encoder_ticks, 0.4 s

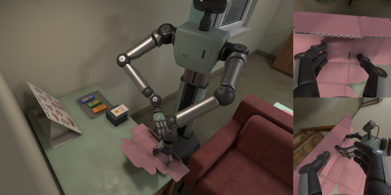R joints 58 37 -109 108 10 -34 68, 511 30 869, 57 58 -58, 42 39 82, 63, tips 0 -42 145, 23 39 147, 0 39 147, -23 39 147. L joints 82 10 -122 62 -53 5 38, 609 100 801, 6 -3 -100, 32 95 -1, 80, tips 0 50 145, 23 -48 147, 0 -48 147, -23 -48 147. Torso joints 814. Base. Camera 1219 288 1824, -66 -37 -65, -53 84 7
2705,2470,807,3278,2158,1660,2826,63,0,-42,145,23,39,147,0,39,147,-23,39,147,2976,2167,663,2755,1444,2110,2479,80,0,50,145,23,-48,147,0,-48,147,-23,-48,147,814,0,0,2048

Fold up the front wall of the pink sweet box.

2639,2442,759,3309,2316,1599,2707,61,0,-39,146,23,39,147,0,39,147,-23,39,146,2968,2159,655,2757,1445,2086,2488,80,0,49,145,23,-47,148,0,-48,147,-23,-48,147,813,0,0,2048
